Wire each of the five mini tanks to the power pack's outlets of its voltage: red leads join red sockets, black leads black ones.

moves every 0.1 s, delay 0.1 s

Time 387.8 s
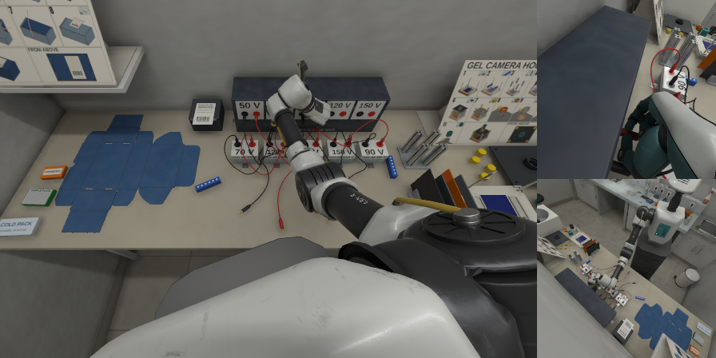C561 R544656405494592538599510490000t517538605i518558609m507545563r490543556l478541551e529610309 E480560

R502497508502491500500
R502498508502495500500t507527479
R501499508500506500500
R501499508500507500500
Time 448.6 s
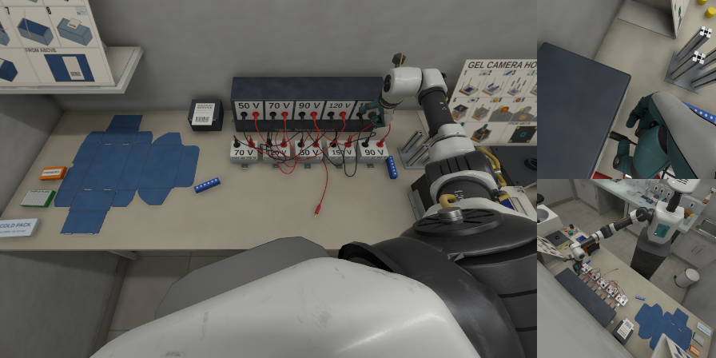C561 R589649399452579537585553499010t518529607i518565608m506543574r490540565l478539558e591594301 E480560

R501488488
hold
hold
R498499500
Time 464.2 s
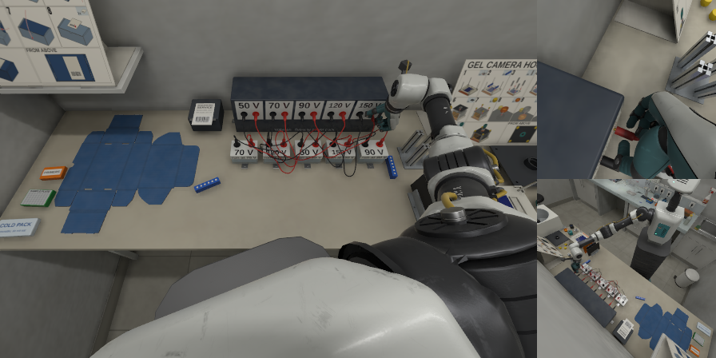C561 R596656401451579537585553500010t517529607i518564607m506543574r490541566l478539559e590593304 E480560

hold
Rt500505500i500495501
hold
Ri501495500
R499498498t500502500i501494500
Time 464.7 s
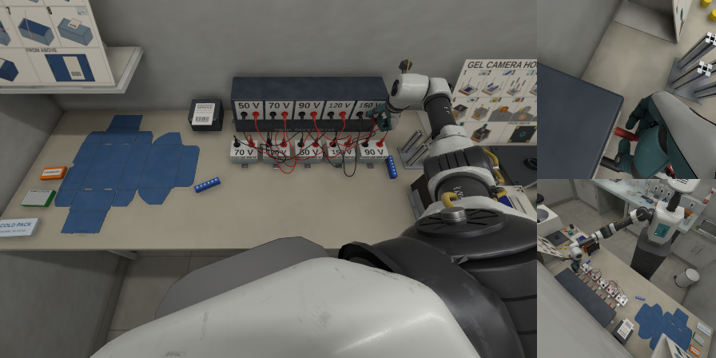C561 R596656402451579537585553500004t517533607i518560609m506543574r490541566l478539559e590593304 E480560

Ri501494500
Rt500499500i500497500
Rt501511493i502488492m500500499r500500499l500500499
Rt503523485i505478483m500500497r500500497l501500497
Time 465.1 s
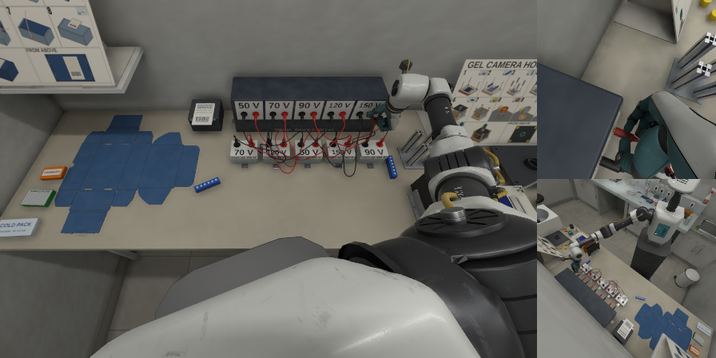C561 R596656401451579537585553500001t518534607i519556609m506543574r490541566l478539559e590593304 E480560

Rt505530477i506472474
Rm500500497r500500497l501501497
Rt505527481i506474478m500500497r500500497l501501497
Rt504523485i506476482m500500497
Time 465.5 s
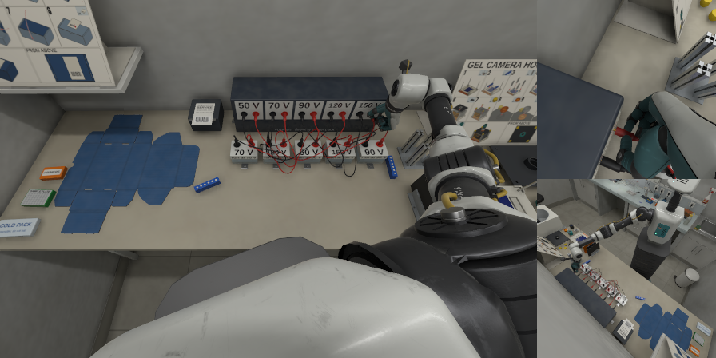C561 R596656401451579537585553500000t517536606i519556609m506543571r491541563l479539556e590593304 E480560

Rt504519488i505479485m500500497r499500497l500500498
Rt503516491i504482488m500500497l500500498
R499498500500501500500t503520487i505479484m500500497r500501497l500500498
R499498502499502500500t503518489i504481487m500500497r500501497l500501498
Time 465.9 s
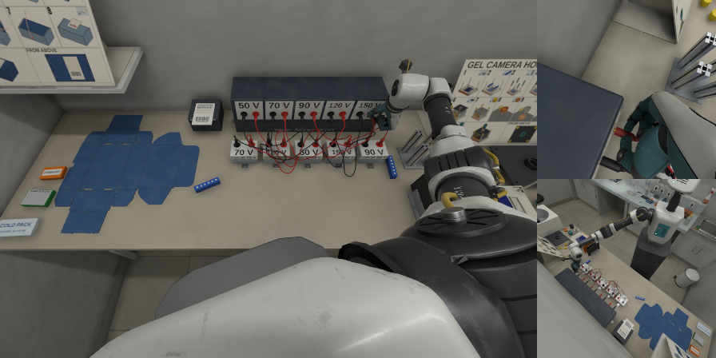C561 R596656401451579537585553500000t517536606i518556609m506543567r490540559l479540553e590593304 E480560

R499497504498504500500t503516491i504483489m500500497
R499497508498505500500t503519488i504480486m500501498r500501499
R499497510496507500500t504522486i505478483l500501499
R499496512495509500500t505525483i506475480m500501500r500502499
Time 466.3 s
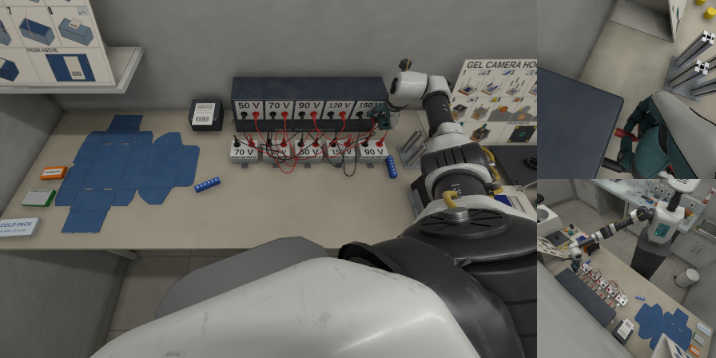C561 R597656403453580537585553495000t516536606i518555609m506544563r490541556l479541551e588592307 E480560

R499496512497505500500t507527480i507473476
R499497511504495500500t508529477i507471473
R500498510t509530476i508470471
R499499510500502499500
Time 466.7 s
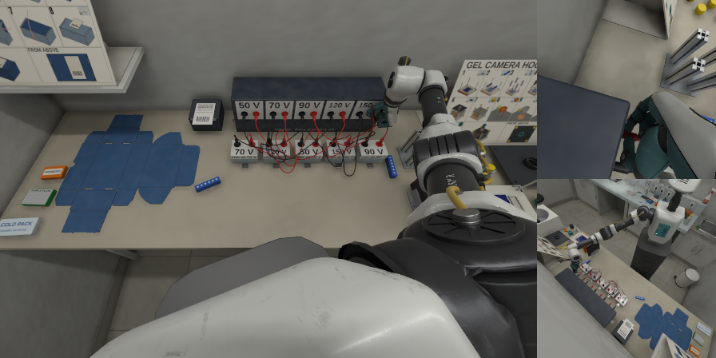C561 R597656405453580537584553492000t512537605i518556610m506545563r490543556l478542551e586591311 E480560

R499499510497507499500
R499498509499502499500
R499499508503496500500
R500499507
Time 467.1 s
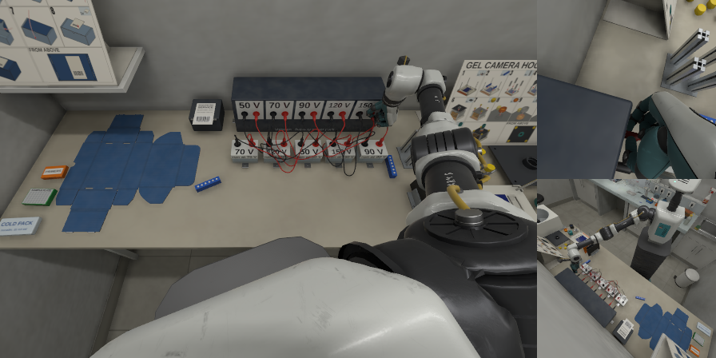C560 R597656406455581537584552487000t510539604i518557610m506545563r490543556l478542551e584589314 E480560

hold
hold
R500499503504495500500t509522485i506474480
R500499499506492500500t503508496i502490495
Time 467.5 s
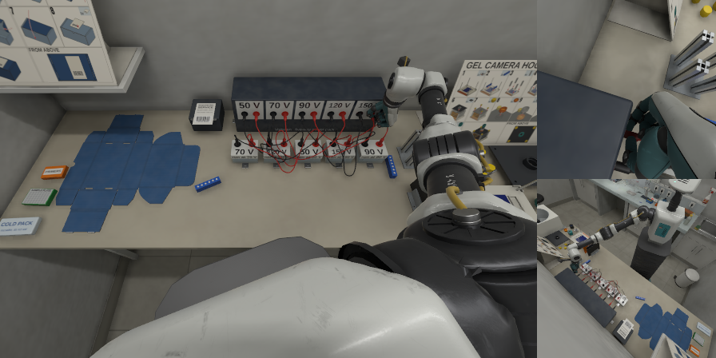C561 R597656406454581537584553490000t510539604i518557609m506545563r490543556l478542551e586590312 E480560

R500499498505493500500t500499500i500501500
R499498498502496500500t499498500i499504500
R502490495t499496500i499506500
R507480489t502492502i499508499m500499505r500498504l500499504
